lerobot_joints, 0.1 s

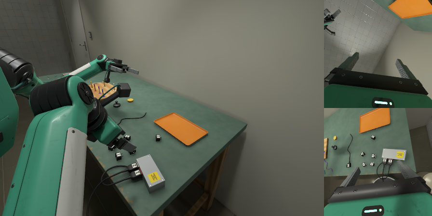R joints 66 17 -64 125 -120 86 57, 442 98 227, 25 56 -79, 67 -69 -27, 110. L joints -33 47 59 111 131 -62 137, 417 548 285, 78 -63 -7, 59 76 -27, 110. Torso joints 663. Camera 540 -264 510, 6 88 -48, 100 -6 2
{"right_j1.pos": 66.0, "right_j2.pos": 16.6, "right_j3.pos": -63.9, "right_j4.pos": 125.0, "right_j5.pos": -120.4, "right_j6.pos": 85.8, "right_j7.pos": 56.7, "right_grip.pos": 100, "left_j1.pos": -33.4, "left_j2.pos": 47.4, "left_j3.pos": 59.1, "left_j4.pos": 111.1, "left_j5.pos": 131.2, "left_j6.pos": -62.4, "left_j7.pos": 137.0, "left_grip.pos": 100, "t1.pos": 662.8}

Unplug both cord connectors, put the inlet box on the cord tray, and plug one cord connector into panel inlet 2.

{"right_j1.pos": 71.7, "right_j2.pos": 16.3, "right_j3.pos": -74.7, "right_j4.pos": 127.5, "right_j5.pos": -126.3, "right_j6.pos": 86.7, "right_j7.pos": 68.6, "right_grip.pos": 100, "left_j1.pos": -33.4, "left_j2.pos": 47.4, "left_j3.pos": 59.1, "left_j4.pos": 111.1, "left_j5.pos": 131.2, "left_j6.pos": -62.4, "left_j7.pos": 137.1, "left_grip.pos": 100, "t1.pos": 662.1}
